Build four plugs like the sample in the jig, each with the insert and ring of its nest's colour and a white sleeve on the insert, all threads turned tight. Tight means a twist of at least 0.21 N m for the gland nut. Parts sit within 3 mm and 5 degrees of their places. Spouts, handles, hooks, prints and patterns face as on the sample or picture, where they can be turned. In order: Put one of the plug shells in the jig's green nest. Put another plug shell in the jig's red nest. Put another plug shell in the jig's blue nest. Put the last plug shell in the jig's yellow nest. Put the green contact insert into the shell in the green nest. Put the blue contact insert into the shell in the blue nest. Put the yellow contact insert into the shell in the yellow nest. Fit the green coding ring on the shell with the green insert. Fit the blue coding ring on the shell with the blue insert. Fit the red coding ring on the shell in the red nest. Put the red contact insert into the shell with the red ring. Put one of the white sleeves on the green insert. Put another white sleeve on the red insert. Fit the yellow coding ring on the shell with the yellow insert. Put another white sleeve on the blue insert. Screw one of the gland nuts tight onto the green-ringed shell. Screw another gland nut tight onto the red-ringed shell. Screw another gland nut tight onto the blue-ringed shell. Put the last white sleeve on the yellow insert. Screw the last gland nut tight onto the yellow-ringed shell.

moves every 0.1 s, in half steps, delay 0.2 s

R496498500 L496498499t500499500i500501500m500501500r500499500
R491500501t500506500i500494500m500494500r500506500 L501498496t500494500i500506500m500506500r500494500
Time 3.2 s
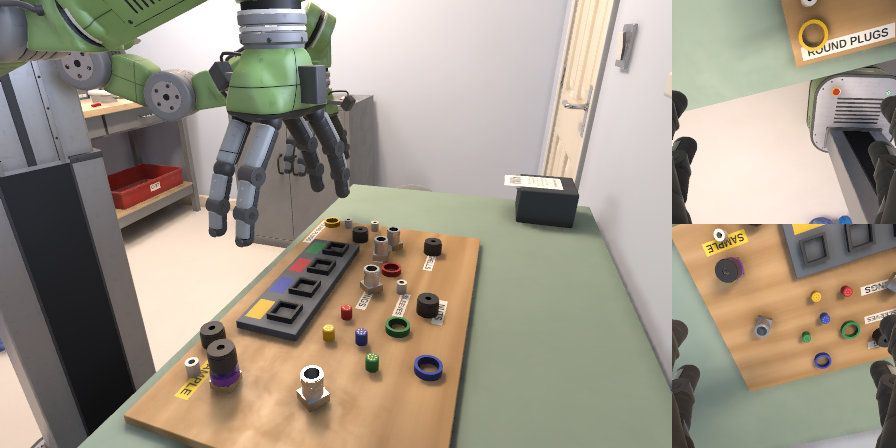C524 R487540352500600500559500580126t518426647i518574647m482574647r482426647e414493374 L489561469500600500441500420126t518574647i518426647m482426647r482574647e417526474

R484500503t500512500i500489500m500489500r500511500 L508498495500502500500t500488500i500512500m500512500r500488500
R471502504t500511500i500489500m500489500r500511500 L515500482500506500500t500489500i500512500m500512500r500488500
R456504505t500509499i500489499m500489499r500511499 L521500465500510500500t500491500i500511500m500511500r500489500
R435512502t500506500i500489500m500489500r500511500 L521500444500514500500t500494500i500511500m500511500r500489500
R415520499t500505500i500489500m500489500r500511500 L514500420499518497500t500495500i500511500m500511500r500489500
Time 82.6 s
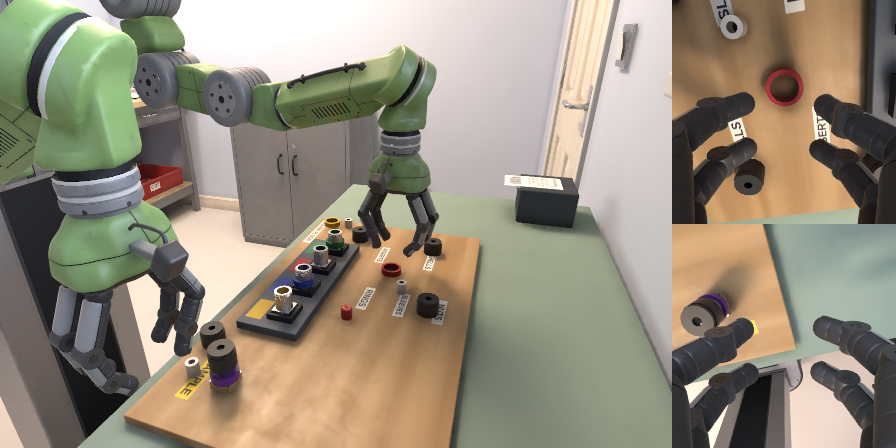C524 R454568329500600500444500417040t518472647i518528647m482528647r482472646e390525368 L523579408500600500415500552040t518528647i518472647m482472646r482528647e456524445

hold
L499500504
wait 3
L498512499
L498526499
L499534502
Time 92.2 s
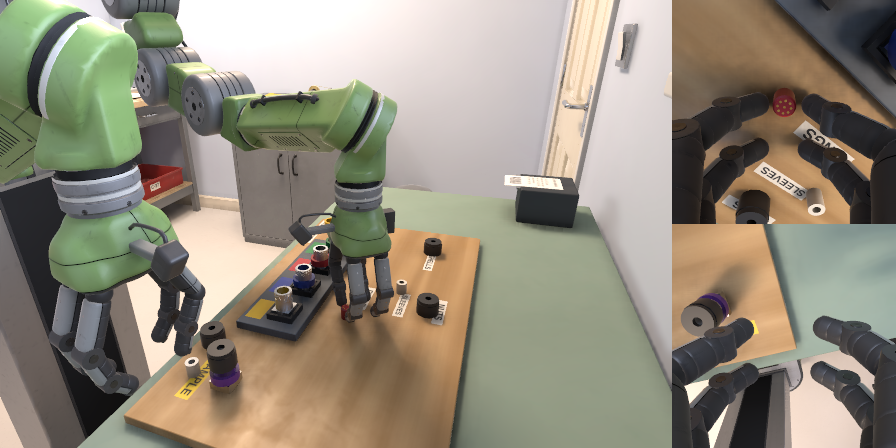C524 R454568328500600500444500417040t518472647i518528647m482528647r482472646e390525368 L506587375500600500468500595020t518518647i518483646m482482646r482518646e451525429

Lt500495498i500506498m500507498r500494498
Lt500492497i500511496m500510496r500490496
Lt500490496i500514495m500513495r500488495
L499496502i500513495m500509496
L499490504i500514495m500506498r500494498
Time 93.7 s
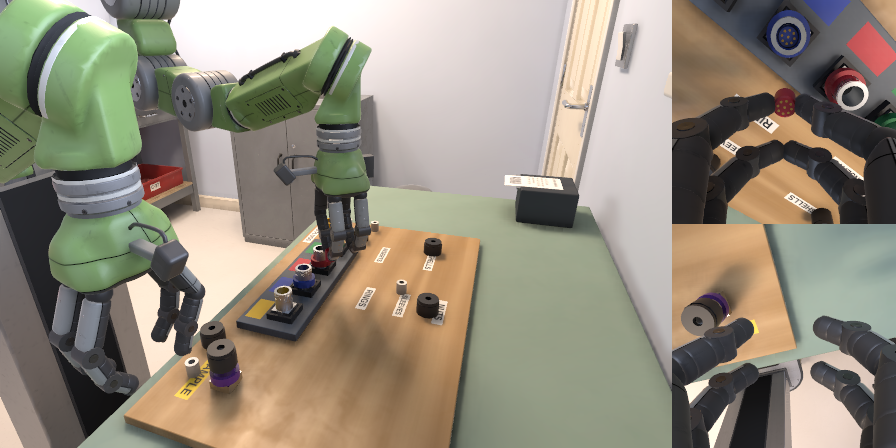C524 R454568329500600500444500417040t518472647i518528647m482528647r482472646e391525368 L500572393501600499468501595011t518513646i518487646m482494644r482506644e442525443

L488492532
L493498519
hold
hold
hold
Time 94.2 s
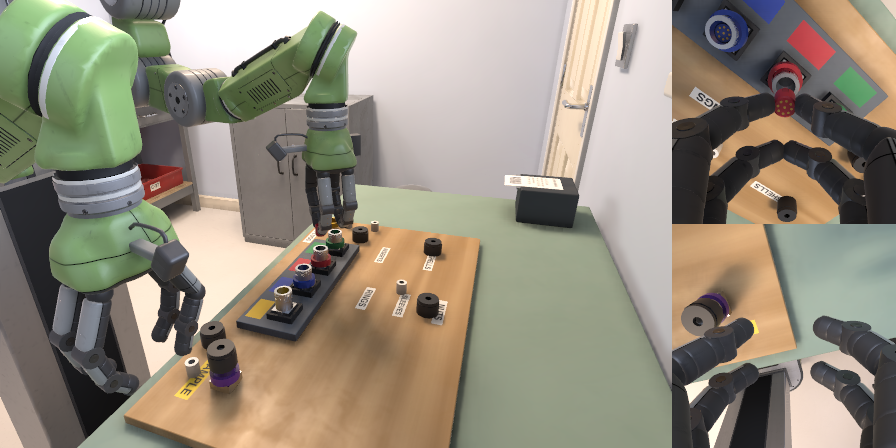C524 R454568329500600500444500417040t518472647i518528647m482528647r482472646e391525368 L497568404500600500468501595011t518513646i518487646m482494644r482506644e437525449

L497510501
L497520501
L497522501
L499518502
L499514502
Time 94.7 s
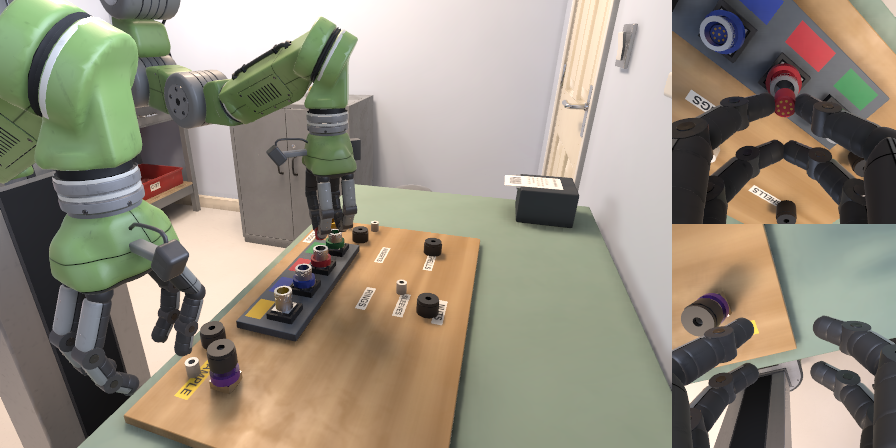C524 R454568329500600500444500417040t518472647i518528647m482528647r482472646e391525368 L496570404500600500468500595011t518513646i518487646m482494644r482506644e437526449

L499512502
L497512501
L497510501
L497506501
hold
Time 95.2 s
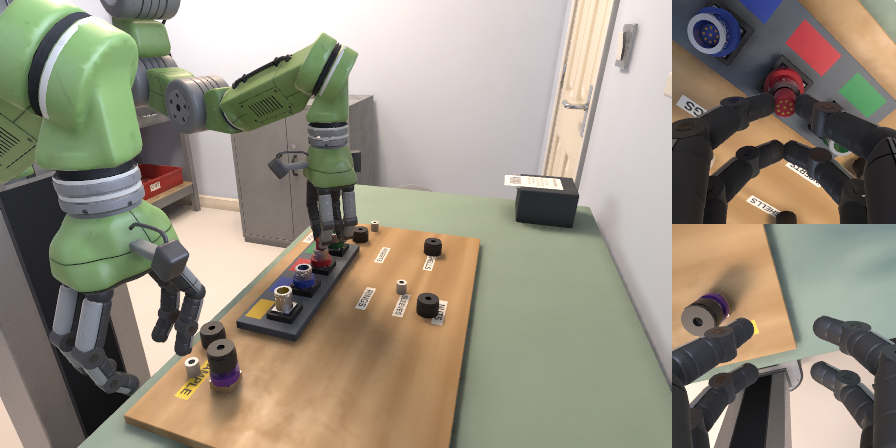C524 R454568329500600500444500417040t518472647i518528647m482528647r482472646e391525368 L497575404500600500468500595011t518513646i518487646m482494644r482506644e437528450

hold
hold
L499498502500502500500t500495499i500507498m500503499r500497499
L500498500500504500500t500501500i500501500m500501500r500499500
Li500499500m500499500r500501500
Lt500501500i500498500m500498500r500502500
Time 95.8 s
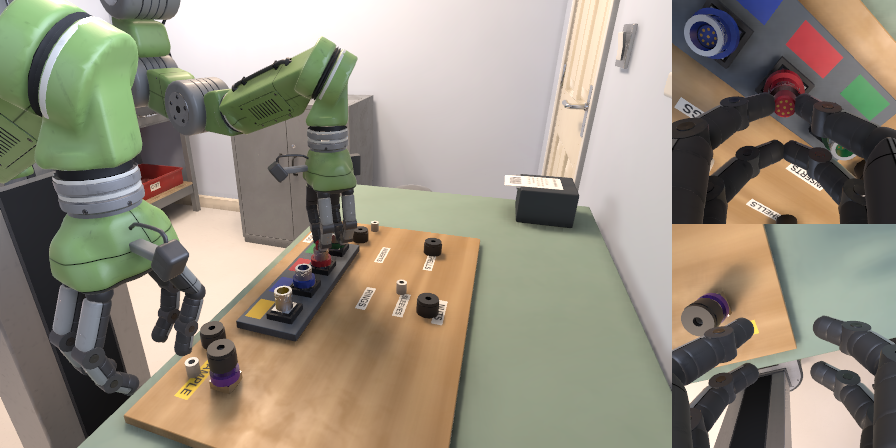C524 R454568329500600500444500417040t518472647i518528647m482528647r482472646e391525368 L497575404500600500469500595011t518513646i518487646m482494644r482506644e437529450

Lt500501500i500498500m500498500r500503500
Lt500503500i500497500m500497500r500503500
Lt500505500i500496500m500492501r500508501
L499496504t500504500m500491502r500509502
L500488506m500491502r500508502
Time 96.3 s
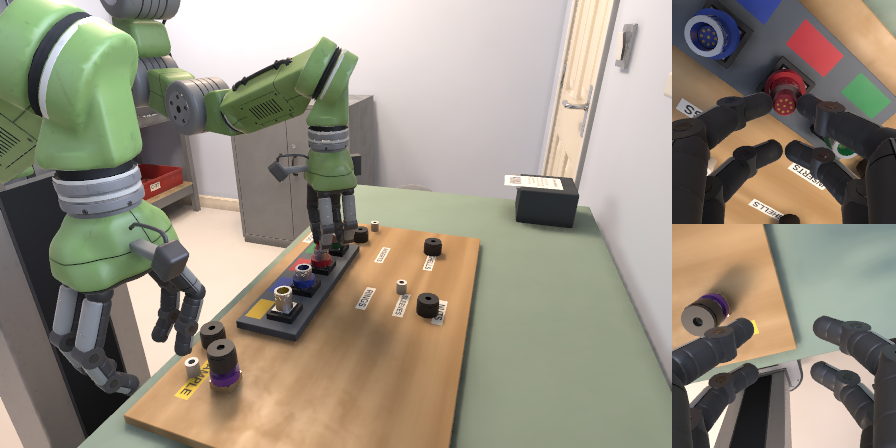C524 R454568329500600500444500417040t518472647i518528647m482528647r482472646e391525368 L497575403500600500470500595016t518516647i518484647m482491644r482509644e437529449

L503482510
L514482526r500503501
L525488548
L536496569
L544500582m500499500
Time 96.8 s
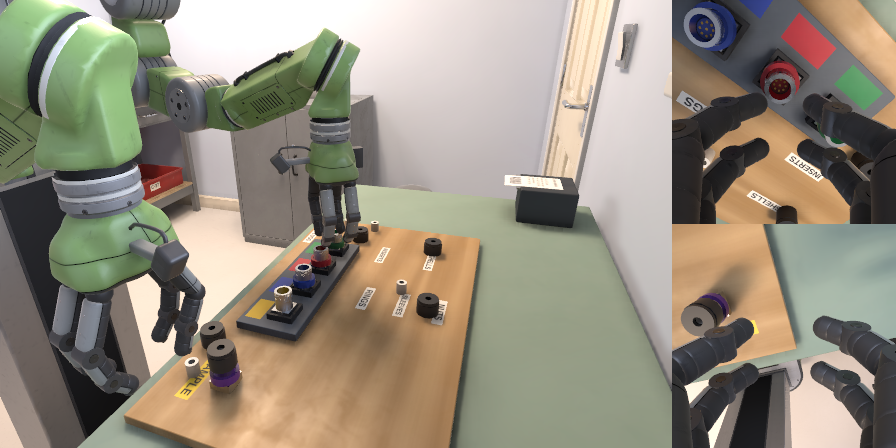C524 R454568328500600500444500417040t518472647i518528647m482528647r482472646e391525368 L498573406500600500470500595024t518520647i518481647m482481646r482518646e437527450

L549506588
L549510588
L549512588501498498500
L547512586
Re503498499 L542512577e527514519
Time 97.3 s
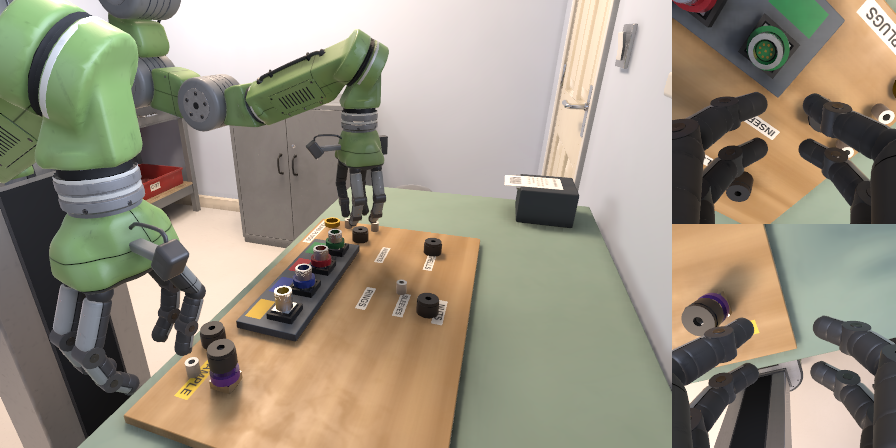C524 R454568329500600500444500417040t518472647i518528647m482528647r482472646e391525368 L510574427500600500470500595024t518520647i518481647m482480646r482519646e441528457

L534510564502498501500
L525506548
L517504534
L506502517501500498500
hold
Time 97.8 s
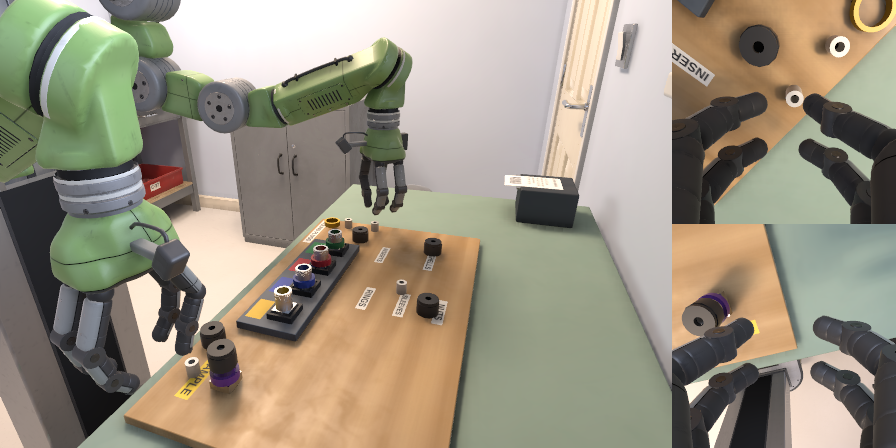C524 R454568329500600500444500417040t518472647i518528647m482528647r482472646e390524368 L521577446499600500468500595024t518520647i518481647m482480646r482519646e448530462

hold
hold
hold
hold
L499514502
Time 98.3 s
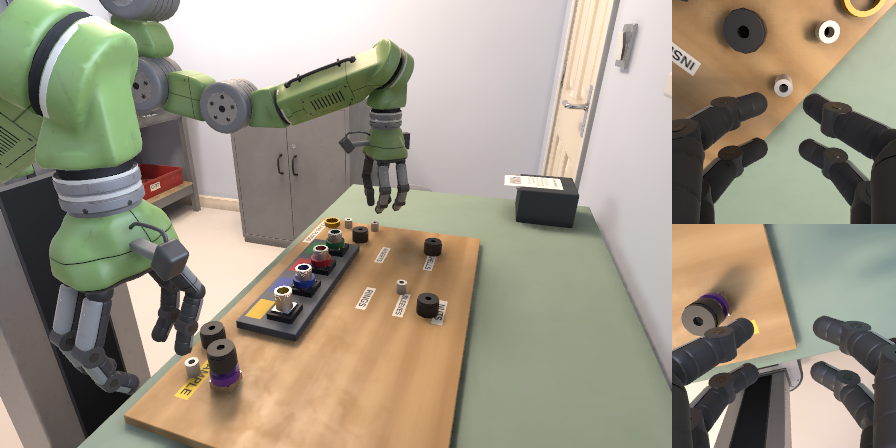C524 R454568329500600500444500417040t518472647i518528647m482528647r482472646e390524368 L522577448500600500468500595024t518520647i518481647m482480646r482519646e448530463

L499528502
L497534501
L498532499
L498528499
L498518499
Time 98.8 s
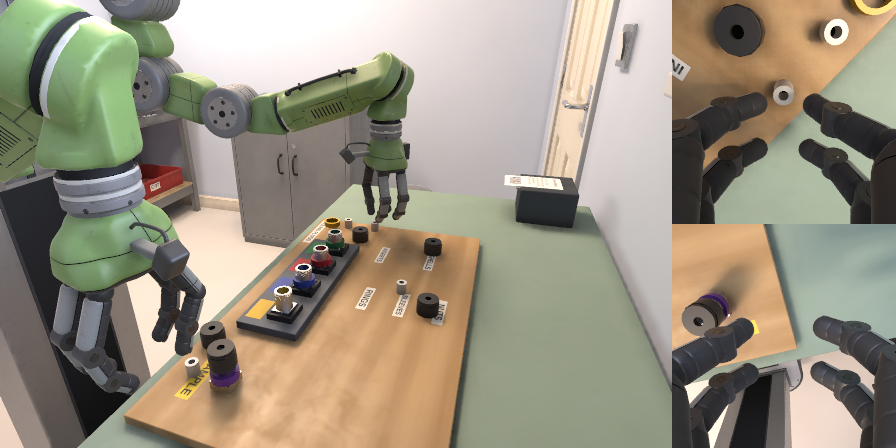C524 R454568329500600500444500417040t518472647i518528647m482528647r482472646e390524368 L522583448500600500468500595024t518520647i518481647m482480646r482519646e448533463

L497508501
hold
hold
hold
Lt500494500i500506500m500504500r500495500
hold
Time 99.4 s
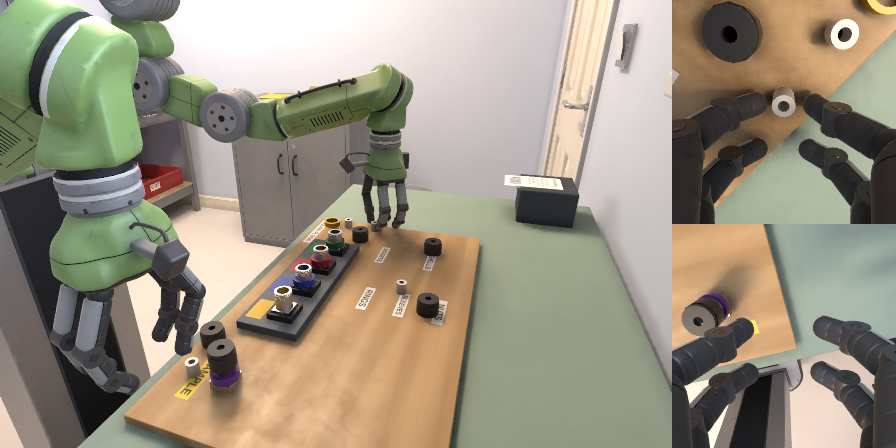C524 R454568329500600500444500417040t518472647i518528647m482528647r482472646e390524368 L522587448500600500468500595024t518520647i518481647m482480646r482519646e447535463

Lt500494500m500504500
Lt500496500i500504500m500504500r500495500
Lt500499499i500502499m500502500r500499500
Lt500496498i500507497m500504498r500495498
Lt500493497i500512495m500508497r500492496
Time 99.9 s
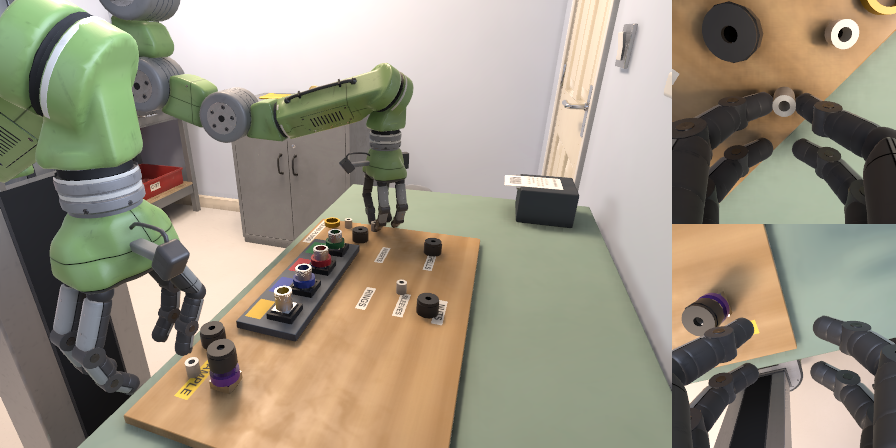C524 R454568329500600500444500417040t518472647i518528647m482528647r482472646e390524368 L522587448500600500468500595013t518514647i518485647m482485646r482514647e447535463

Lt500490496i500514494m500511495r500489495
L500492500
L500482500t500490496
L494470493m500504499
L485460484i500514495
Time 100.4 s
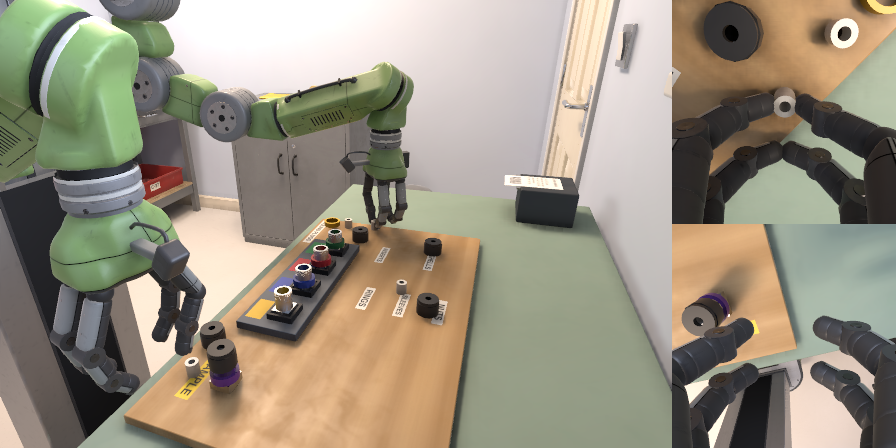C524 R454568329500600500444500417040t518472647i518528647m482528647r482472646e390524368 L522586448500600500468500595010t518513646i518487646m482493643r482506643e447535463

L473454464
L459452444
L449454430
L445458422
L447468425e478484479
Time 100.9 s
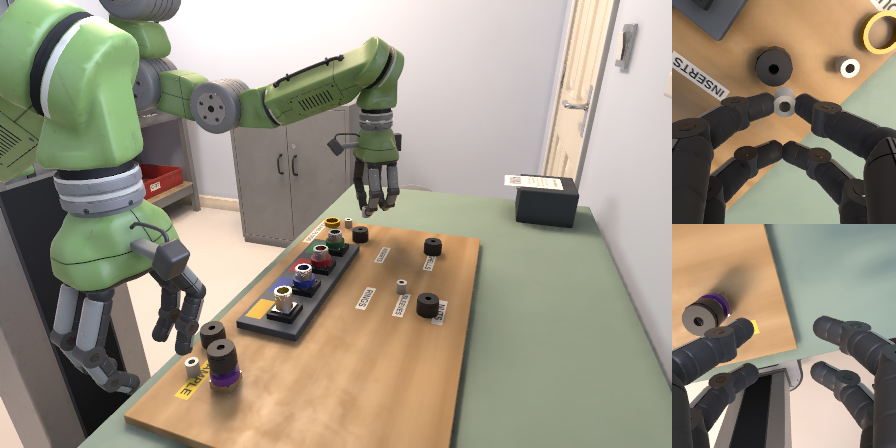C524 R454568329500600500444500417040t518472647i518528647m482528647r482472646e390524368 L516575438500600500468500595010t518513646i518487647m482493643r482506643e444530461

L451478435e483490481
L463486450
L473494464
L483498477
L491500490
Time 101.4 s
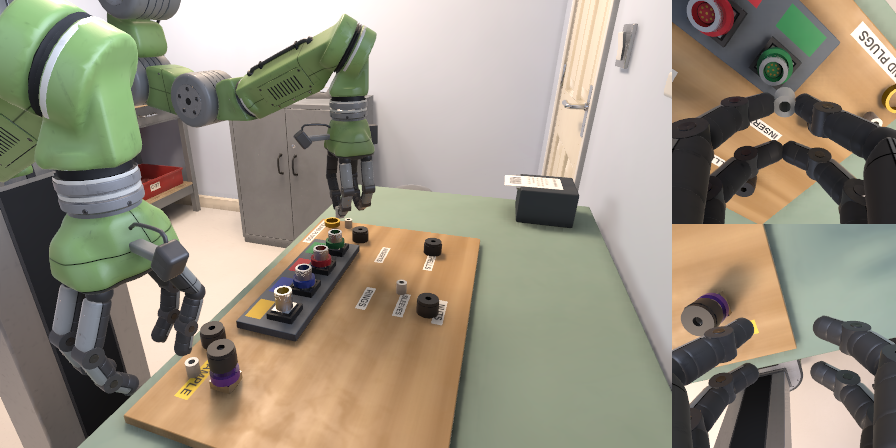C524 R454568329500600500444500417040t518472647i518528647m482528647r482472646e391524368 L504568421500600500468500595010t518513646i518487647m482493643r482506643e438526456

hold
hold
L499498502
L499504502
L499514502
L497520501
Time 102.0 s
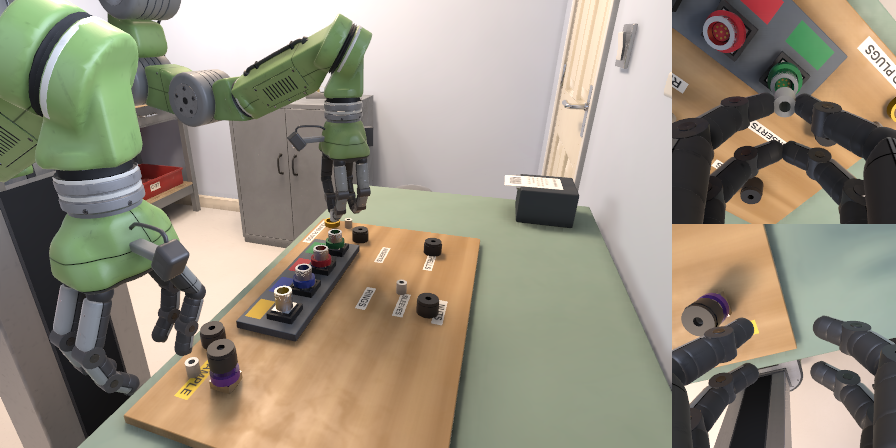C524 R454568329500600500444500417040t518472647i518528647m482528647r482472646e390524368 L502568419500600500468500595010t518513646i518487647m482493643r482506643e437526455

L497520501
L497516501
L499512502
L499510502
L497512501
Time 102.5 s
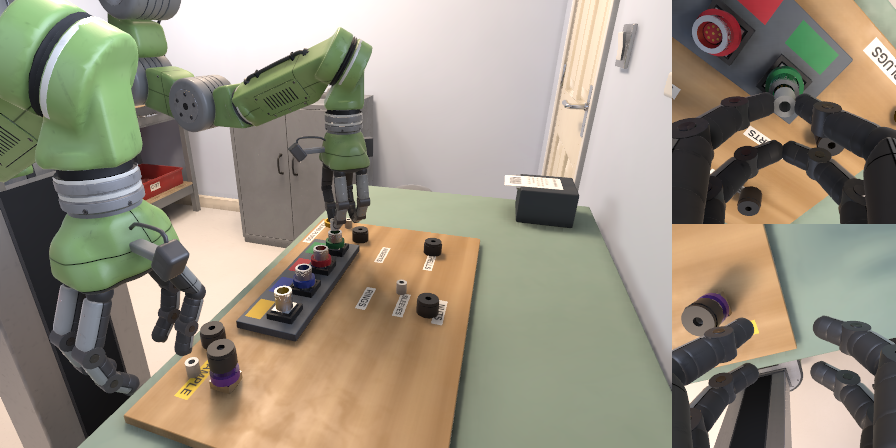C524 R454568329500600500444500417040t518472647i518528647m482528647r482472646e390524368 L502573419500600500468500595010t518513646i518487647m482493643r482506643e437528455

L498510499
hold
hold
hold
L499500502500502500500t500495498i500507497m500502499r500498499
